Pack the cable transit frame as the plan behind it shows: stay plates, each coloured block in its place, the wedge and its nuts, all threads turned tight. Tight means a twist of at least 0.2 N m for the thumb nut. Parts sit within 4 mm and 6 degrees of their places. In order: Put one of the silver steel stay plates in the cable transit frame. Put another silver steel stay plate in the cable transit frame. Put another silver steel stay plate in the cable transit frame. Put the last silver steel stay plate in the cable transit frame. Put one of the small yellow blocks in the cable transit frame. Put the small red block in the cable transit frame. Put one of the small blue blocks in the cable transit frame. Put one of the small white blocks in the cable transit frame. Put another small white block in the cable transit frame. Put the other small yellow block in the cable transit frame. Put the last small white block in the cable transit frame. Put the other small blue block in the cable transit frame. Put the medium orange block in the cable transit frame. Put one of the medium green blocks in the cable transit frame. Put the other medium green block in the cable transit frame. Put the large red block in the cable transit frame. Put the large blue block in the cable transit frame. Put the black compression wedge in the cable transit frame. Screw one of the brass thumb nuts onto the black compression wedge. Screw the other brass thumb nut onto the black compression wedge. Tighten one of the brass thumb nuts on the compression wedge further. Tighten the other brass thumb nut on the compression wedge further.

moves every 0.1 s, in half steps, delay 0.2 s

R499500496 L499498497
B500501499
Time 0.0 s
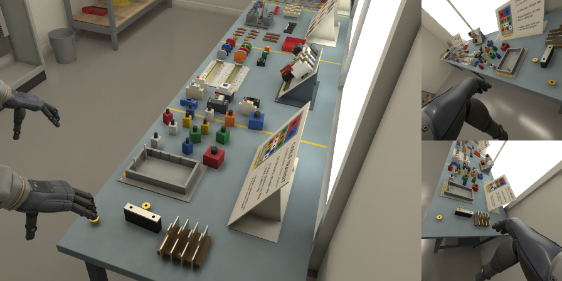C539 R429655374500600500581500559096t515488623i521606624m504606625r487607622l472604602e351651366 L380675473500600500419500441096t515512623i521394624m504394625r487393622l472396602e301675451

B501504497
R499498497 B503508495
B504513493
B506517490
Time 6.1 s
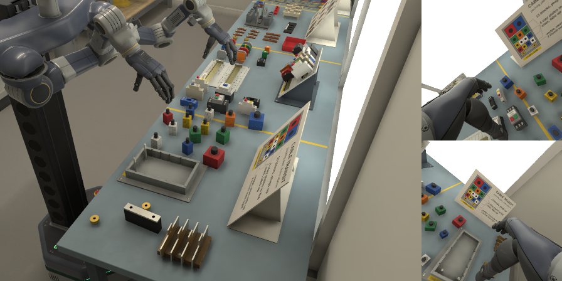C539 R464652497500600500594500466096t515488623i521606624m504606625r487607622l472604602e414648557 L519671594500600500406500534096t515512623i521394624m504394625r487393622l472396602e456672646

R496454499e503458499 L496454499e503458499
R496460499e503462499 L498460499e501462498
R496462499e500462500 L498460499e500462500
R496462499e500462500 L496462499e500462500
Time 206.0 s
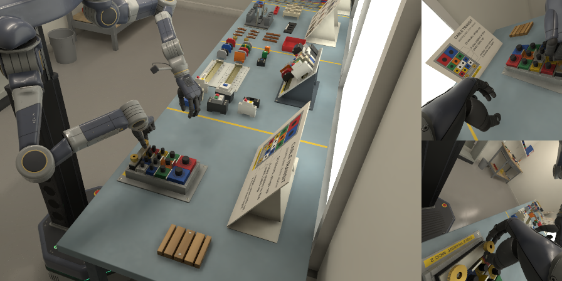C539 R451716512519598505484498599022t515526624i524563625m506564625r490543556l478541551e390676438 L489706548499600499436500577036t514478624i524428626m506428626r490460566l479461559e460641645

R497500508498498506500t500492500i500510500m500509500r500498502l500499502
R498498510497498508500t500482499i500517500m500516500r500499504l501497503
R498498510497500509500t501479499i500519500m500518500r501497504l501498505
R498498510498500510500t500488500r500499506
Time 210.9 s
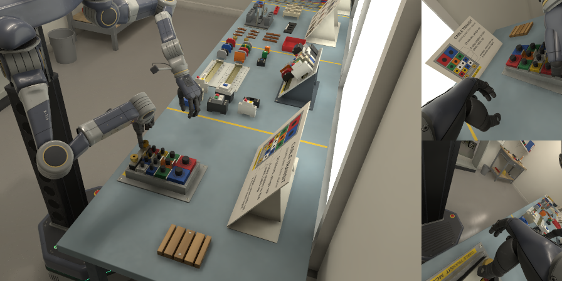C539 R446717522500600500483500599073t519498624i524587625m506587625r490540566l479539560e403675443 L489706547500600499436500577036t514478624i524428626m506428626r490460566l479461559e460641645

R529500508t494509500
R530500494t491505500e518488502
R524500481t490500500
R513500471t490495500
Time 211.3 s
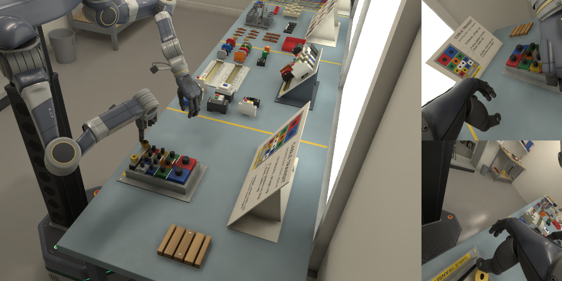C539 R450717527500600500484500599060t522512624i524587625m506587625r490540566l479539560e408674445 L489706548499600499436500577036t514478624i524428626m506428626r490460566l479461559e460641645

R502502467t493491500
R486502467t497488500
R475502474t502487500
R468500488t506490501
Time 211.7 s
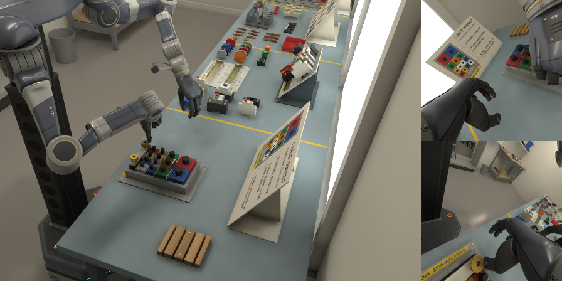C539 R453717522500600500483500599058t508514624i524587625m506587625r490540566l479539560e405674443 L490707548499600499436500577036t514478624i524428626m506428626r490460566l479461559e460641645

R465500502t510495501
R469500516t512500501
R480498527t511506501
R495498532t507509501
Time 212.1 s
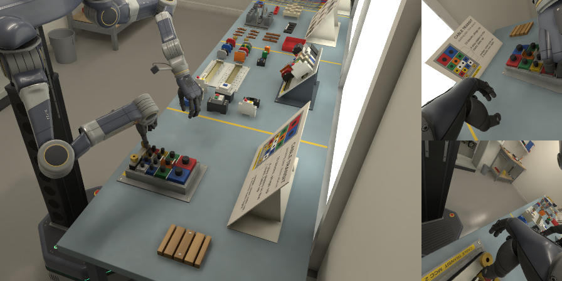C539 R448717520500600500483500599074t510497623i524587625m506587625r490540566l479539560e401675442 L489706547499600499436500577036t514478624i524428626m506428626r490460566l479461559e460641645

R508500531t501509501e526496511
R520500520t498508501
R528500506t494506500
R527500491t492503500
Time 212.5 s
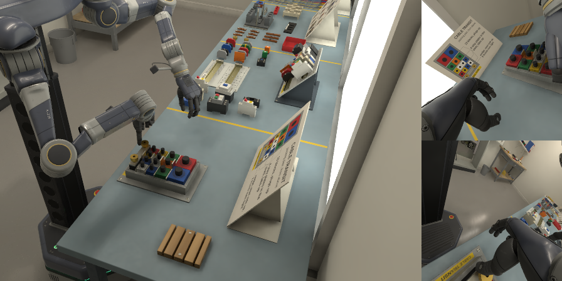C539 R448717526500600500483500599066t523505625i524587625m506587625r490540566l479539560e406675444 L489706548499600499436500577036t514478624i524428626m506428626r490460566l479461559e460641645

R522500480t491499499
R513500471t491494499
R502502465t493490499
R488502468t496486500
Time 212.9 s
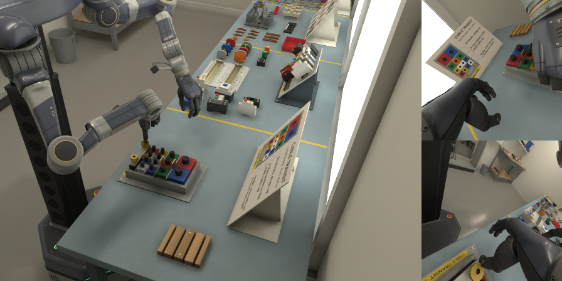C539 R453717524500600500484500599053t515519624i524587625m506587625r490540566l479539560e407674444 L489706548499600499436500577036t514478624i524428626m506428626r490460566l479461559e460641645

R477502475t501484500
R478500484t506487501
Rt510493501
Rt510498501
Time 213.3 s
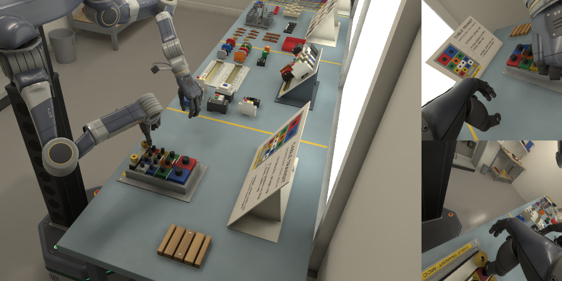C539 R452717519500600500483500599067t505504623i524587625m506587625r490540566l479539560e403674442 L490707548499600499436500577036t514478624i524428626m506428626r490460566l479461559e460641645

Rt507502501
R496500501t505504500
R486500503t502506500
R476500508t501507500
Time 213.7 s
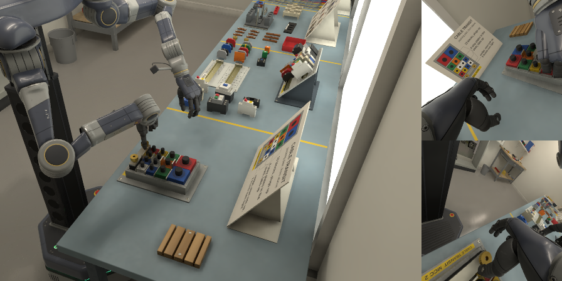C539 R451717519500600500483500599072t517499624i524587625m506587625r490540566l479539560e403675442 L489706548499600499436500577036t514478624i524428626m506428626r490460566l479461559e460641645

R475498516t501508501e496500499
R482498525t500509501
R498500529t498508500
R509500527t497505500
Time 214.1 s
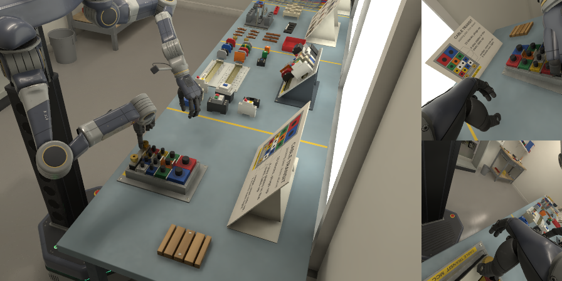C539 R447717521500600500483500599068t519504624i524587625m506587625r490540566l479539560e402675442 L489706548500600499436500577036t514478624i524428626m506428626r490460566l479461559e460641645

R522500516t496502500
R526500505t495500500
R524500492t495498500
R520500480t496495500
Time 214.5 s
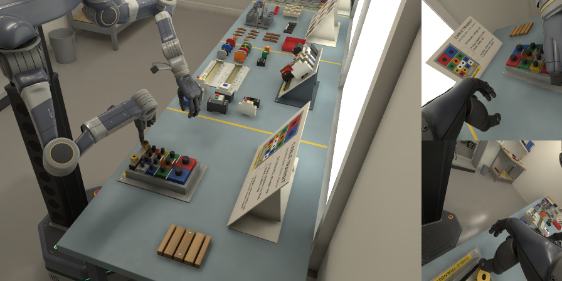C539 R449717526500600500483500599060t518512625i524587625m506587625r490540566l479539560e407675445 L489706548499600499436500577036t514478624i524428626m506428626r490460566l479461559e460641645

R512500473t496493500
R502500467t498490499
R486500469t501488499
R473500475t504488499
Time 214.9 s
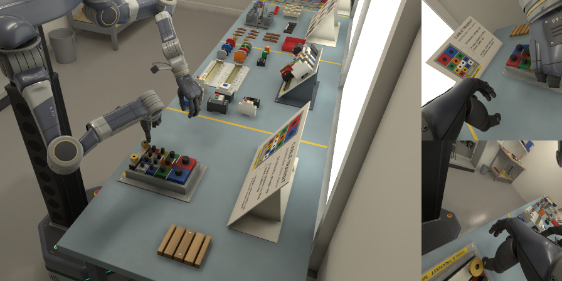C539 R453717523500600500483500599057t510515624i524587625m506587625r490540566l479539560e406674444 L489706548499600499436500577036t514478624i524428626m506428626r490460566l479461559e460641645

R466500490t508492500e477502487
R464500504t510497501e484502492
R470500517t510501501
R480498527t507505501
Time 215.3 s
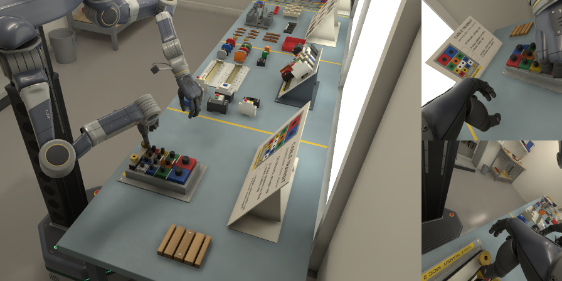C539 R449717519500600500483500599073t512499623i524587625m506587625r490540566l479539560e402675441 L489706547499600499436500577036t514478624i524428626m506428626r490460566l479461559e460641645

R495498530t503506501
R509500529t500507500
R519500518t497506500
R526500505t494505500
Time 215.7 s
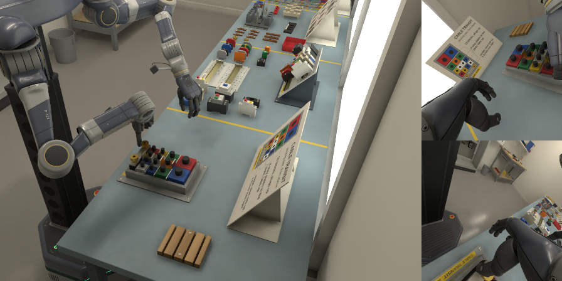C539 R447717524500600500483500599069t522503624i524587625m506587625r490540566l479539560e404676444 L489706548500600499436500577036t514478624i524428626m506428626r490460566l479461559e460641645

R529500491t492502500
R524500481t490499500
R515500471t490494500
R502502465t493490500
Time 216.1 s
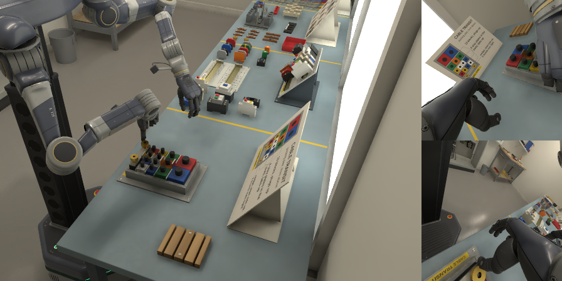C539 R452717526500600500484500599057t520515624i524587625m506587625r490540566l479539560e407675445 L489706548499600499436500577036t514478624i524428626m506428626r490460566l479461559e460641645

R487502465t497487500
R474502473t502486500e475498482
R466500488t507489500
R464500500t512492501
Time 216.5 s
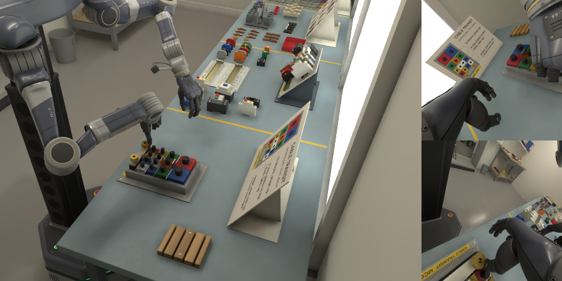C539 R452717520501600500483500599063t503509623i524587625m506587625r490540566l479539560e404674442 L490707548499600499436500577036t514478624i524428626m506428626r490460566l479461559e460641645

R469500514t513500501
R478498526t513504501
R493498531t507507501
R509500529t502508500
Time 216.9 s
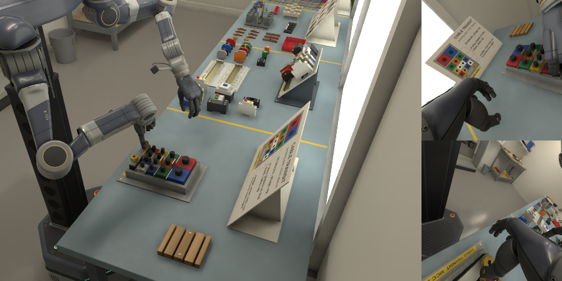C539 R446717522500600500483500599073t518499624i524587625m506587625r490540566l479539560e402675442 L489706547500600499436500577036t514478624i524428626m506428626r490460566l479461559e460641645

R521500518t498507500
R526498505t495506500
R526500493
R524500481t491499500
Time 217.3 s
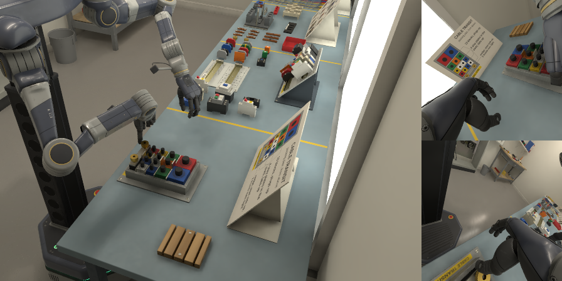C539 R449717526500600500484500599064t525508624i524587625m506587625r490540566l479539560e406675445 L489706548499600499436500577036t514478624i524428626m506428626r490460566l479461559e460641645

R515500469t489495500
R503502463t489490500
R492504463t490485500
R485504467t491477500
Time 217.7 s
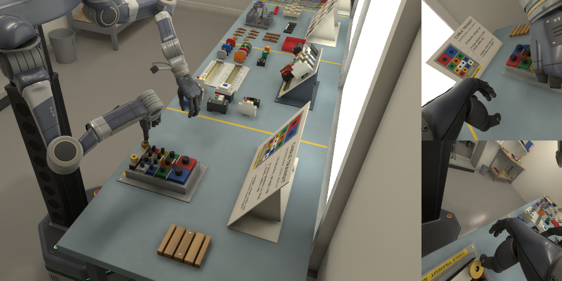C539 R452716524500600500484499599050t519522623i524587625m506587625r490540566l479539560e406675444 L489706548499600499436500577036t514478624i524428626m506428626r490460566l479461559e460641645

R489504472t495471500e484496486
R496504477t499465500
Rt502461500
Rt504458499
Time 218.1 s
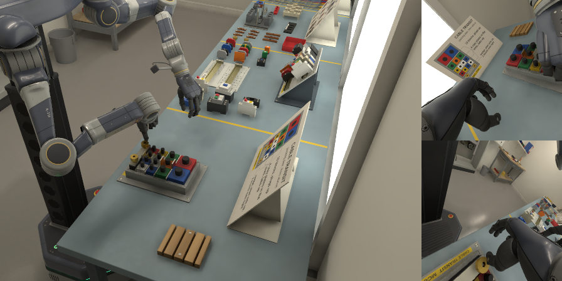C539 R450716522500600501483499599044t508528622i524587625m506587625r490540566l479539560e403675443 L489706548499600499436500577036t514478624i524428626m506428626r490460566l479461559e460642645

R502504477t506478502i500495500m500496500
R502500484t507492501i500487500m500488500
R499494491t507495501i500487500m500488500
R497486490t506497501i500488500m500488500
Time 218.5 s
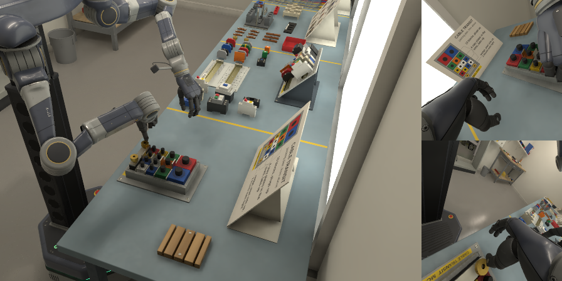C539 R450716522500600501482499598043t509526623i524584625m506585625r490540566l479539560e404675443 L489706548499600499436500577036t514478624i524428626m506428626r490460566l479461559e461642645

R496482482i500495500m500495500
R501492458498496499500i500496500m500495500
R504506442500492500500t501498501i499499500m500499500l500500499
R504512459500490500500t500506499i499497499m500497499r500500498l500500498
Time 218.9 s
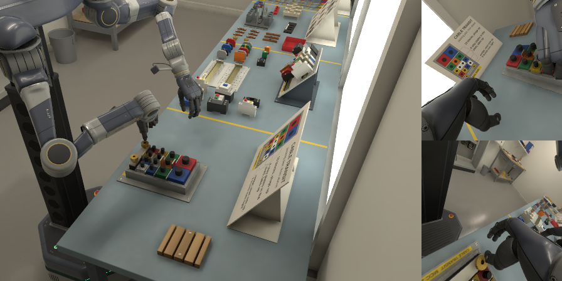C539 R450714519500600500483500598030t515526624i524571625m506572625r490540566l479539560e403673441 L489706547499600499436500577036t514478624i524428626m506428626r490460566l479461559e460641645

R501516481498488499500t500506499i499496499m500496499r500500497l501500497
R500518494498488499500t499491502i500500501m500499500r500500501l500500501
R498520499499488502500t499487503
R497520501501488503500t499485504r500500502l500500502
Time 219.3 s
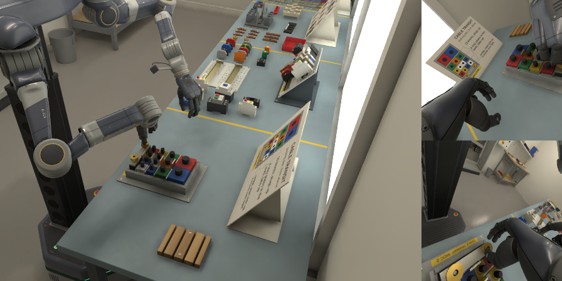C539 R451715512501600500475500597017t516535621i523567624m506568624r490540564l479539558e403672440 L489706548500600499436500577036t514478624i524428626m506428626r490460566l479461559e460641645

R501522498499488502500t499484504i500501500
Rt498483504
Rt497481504
R500524494502500501500t496480504
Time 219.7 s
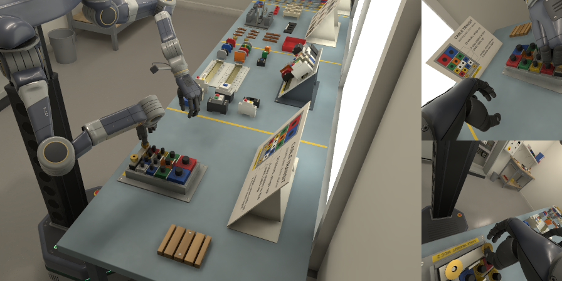C539 R451714513501600499467501594022t517532622i523569626m506569625r490540566l479539560e405671441 L489706548500600499436500577036t514478624i524428626m506428626r490460566l479461559e460641645

R500524494t496479504
Rt496477503
Rt497489503i500495500m500497501
Rt498497502i500494500m500496501
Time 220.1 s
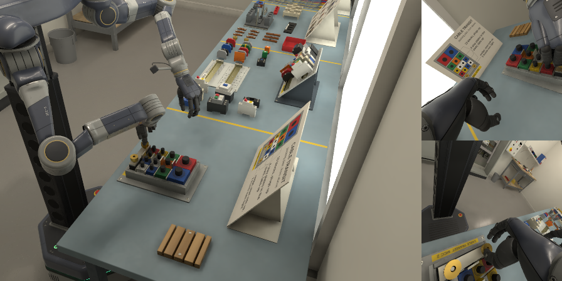C539 R451714513501600500467500594023t517531623i523570626m506569625r490540566l479539560e405672441 L489706548500600499436500577036t514478624i524428626m506428626r490460566l479461559e460642645

Rt498498501i500494500m500495500
Rt498499501i500494499m500494499
Rt498498502i500494500m500494500
Ri500494500m500495500
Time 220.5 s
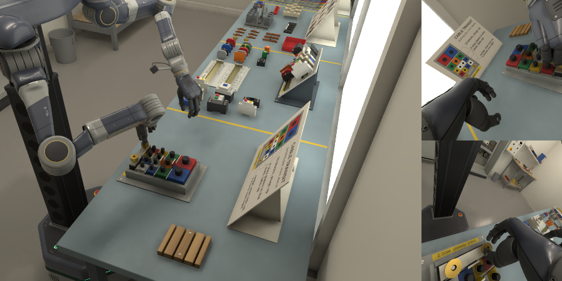C539 R451714512501600499467501594013t517535622i523563626m506564625r490540566l479539560e405671441 L489706548500600499436500577036t514478624i524428626m506428626r490460566l479461559e461642645

Ri500495500m500500499
Rt498499501i500494499m500501499
Rt498500501i500494499
Ri500494500
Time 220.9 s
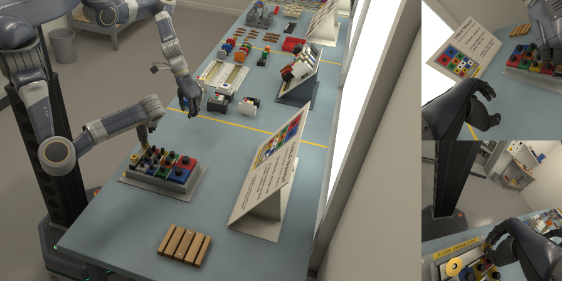C539 R451714512501600500467501594009t517535623i524557626m506562625r490540566l479539560e405671441 L489706548500600499436500577036t514478624i524428626m506428626r490460566l479461559e460641645

Rt498500501i500499499
Rt497501501
Rt497502501
Ri499499500
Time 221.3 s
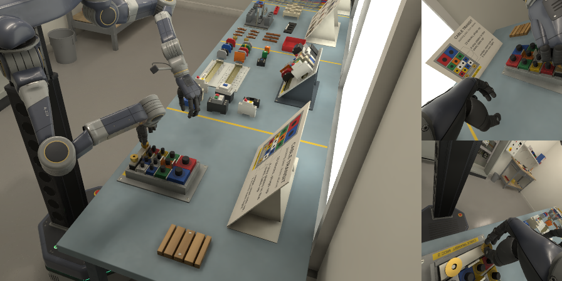C539 R451714512501600500467501594009t518536624i524555626m506563625r490540566l479539560e405671441 L489706548500600499436500577036t514478624i524428626m506428626r490460566l479461559e460641645

Rt498502501i499499500
Rt498503501i499499500
hold
Rt498505500
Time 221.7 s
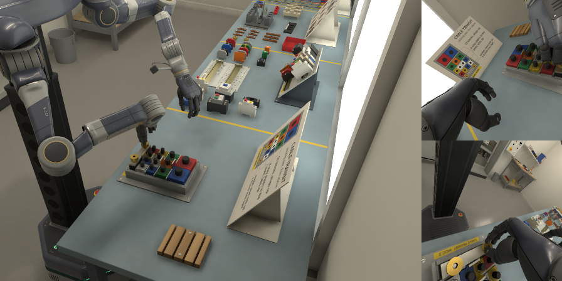C539 R451714512501600499467501595008t517538625i524557626m506564626r490540566l479539560e405671441 L489706548500600499436500577036t514478624i524428626m506428626r490460566l479461559e460641645

Rt499508497i499494498m500496498
Rt501523489i497487495m499488495r500500498l500500498
Rt503536479i496480491m499481491r500500497l501500497
Rt504539476i495478489m499480490r500500497
R499526502501506503500t504533480i495480490r500500497l501501497
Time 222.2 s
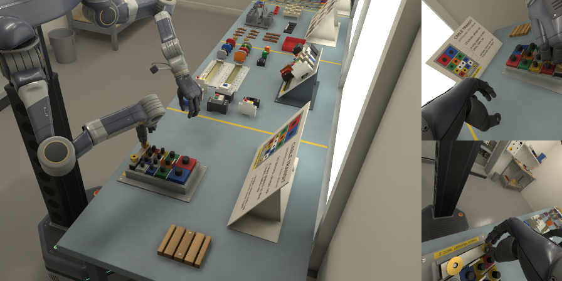C539 R451714512501600499467501594005t517540624i524557626m506564625r490540565l479539559e405671441 L489706548500600499436500577036t514478624i524428626m506428626r490460566l479461559e460641645

R503520491498536499500t505521486i495487493m500486493r500500497e463512491
R504520489498564499500r500500497l500500498e435524485
R504518489499550497500r500500497l500500498
Rm498486494l500500498
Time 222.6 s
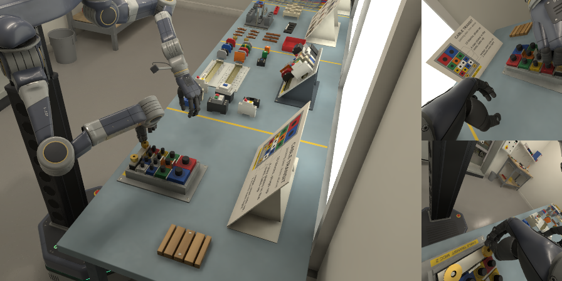C539 R450715513499600500484500599000t515555618i524549622m507558623r490540561l479540555e398674439 L489706548500600499436500577036t514478624i524428626m506428626r490460566l479461559e460641645

Rt500485506i500508503m499504503r500500499l500500499
R501500498500500500500t500491504i500504502m499501501r500500507l500499506
Rr500501506l500500505
Rm500499500r499501503l500500503
